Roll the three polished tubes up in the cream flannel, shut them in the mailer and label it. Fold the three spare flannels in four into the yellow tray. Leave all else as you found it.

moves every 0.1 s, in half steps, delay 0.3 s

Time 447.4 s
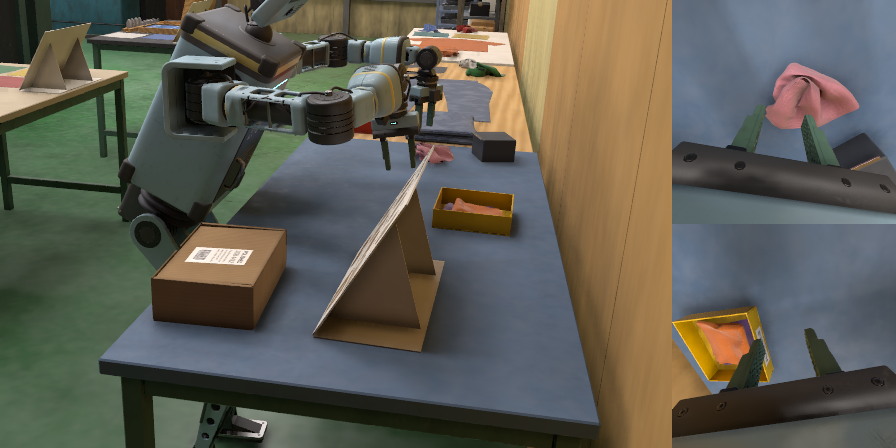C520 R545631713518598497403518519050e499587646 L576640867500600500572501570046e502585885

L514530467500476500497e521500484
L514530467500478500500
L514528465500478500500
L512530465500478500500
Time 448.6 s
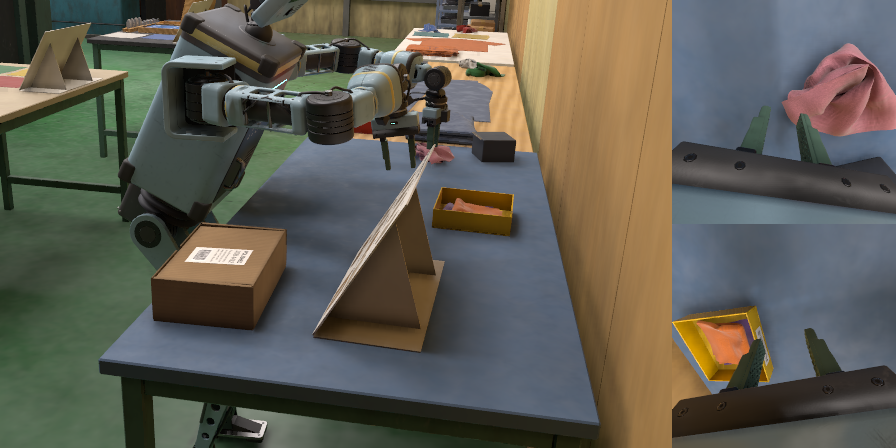C520 R545631713518598497403518519050e499587646 L582653852500600500544500590034e511588878

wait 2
L503518504502504498500
L507534505504506497500
L509538504506508497500
L507534503506508497500
L504530501506508497500
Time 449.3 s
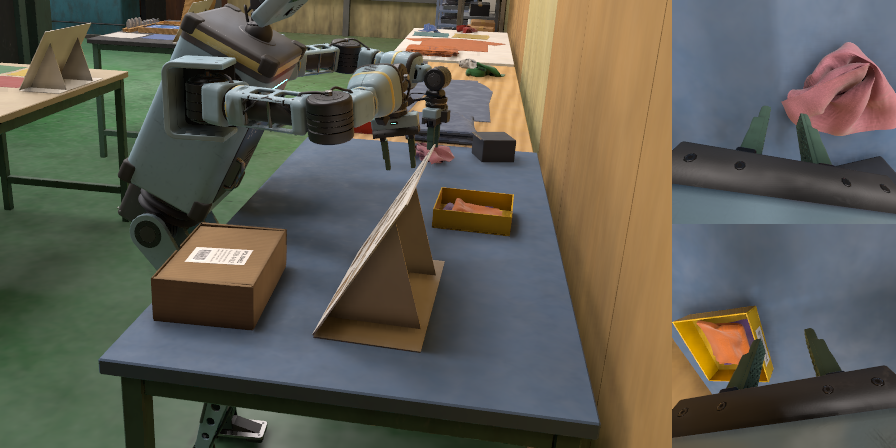C520 R545631713518598497403518519050e499587646 L582656853501600501545499589034e511589877

L502524502506506497500
L502520502
L500518502
L500514500
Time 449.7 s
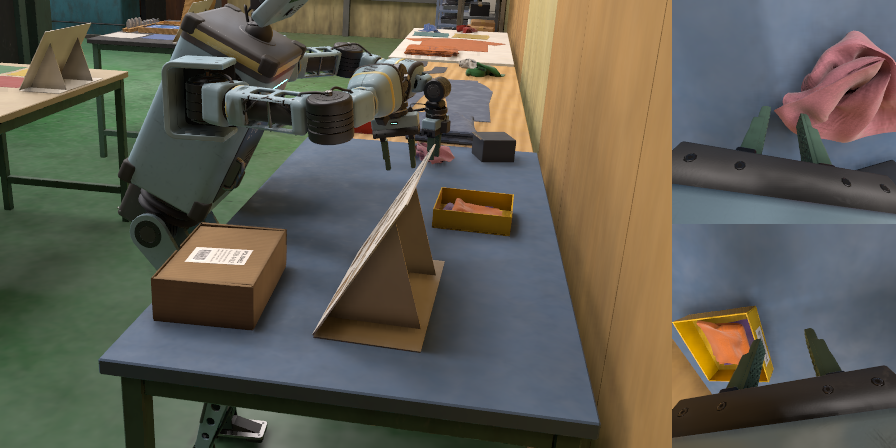C520 R545631713518598497403518519050e499587646 L584663853503600505550494586034e512591876

L500512500
L500508500500502500500e504494497
Le500496500
hold
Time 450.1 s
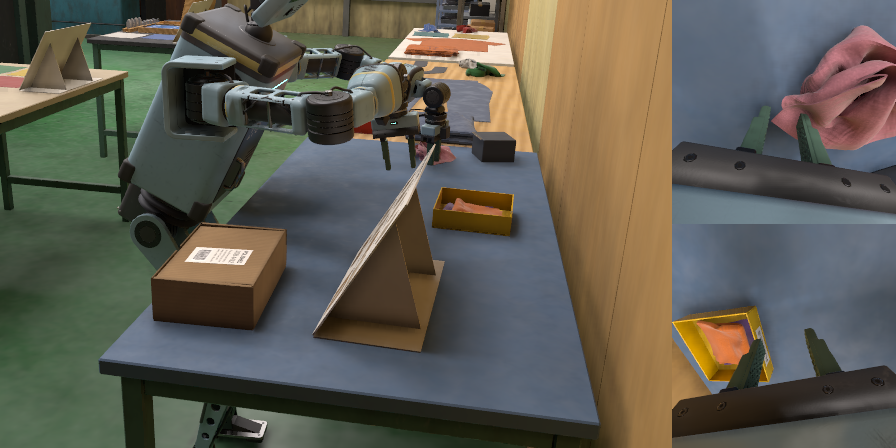C520 R545631713518598497403518519050e499587646 L584666853503600506551493586034e513592876

hold
L500508500500500500497
hold
L500508500498500502494
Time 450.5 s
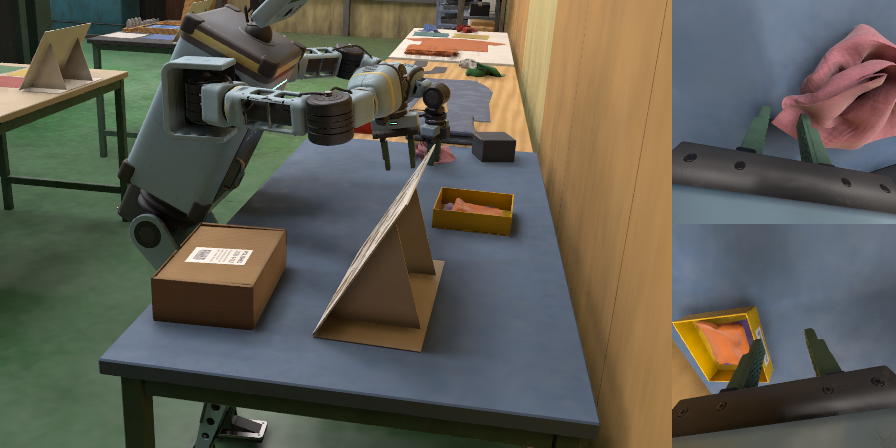C520 R544631713518598497403518519050e499587646 L584666853504600506551493585034e513591876

hold
L498508498498500502495
hold
L498508498498500500496
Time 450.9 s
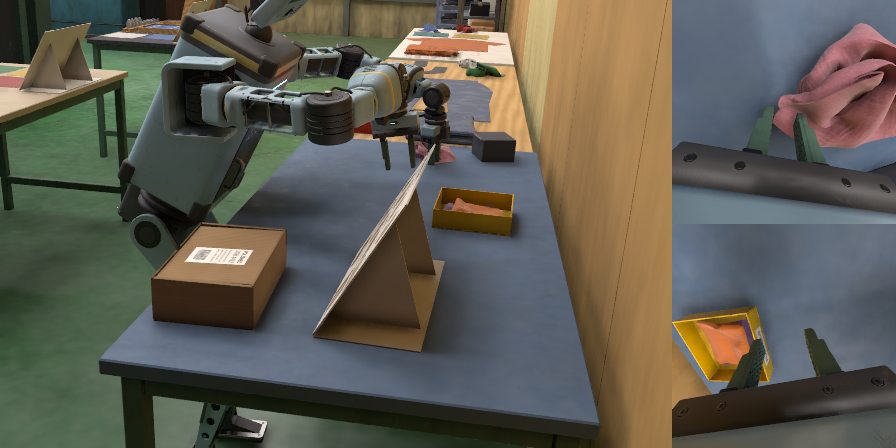C520 R544631713518598497403518519050e499587646 L584666854504600507551492586026e513591876

hold
L498508500498500502495
hold
hold
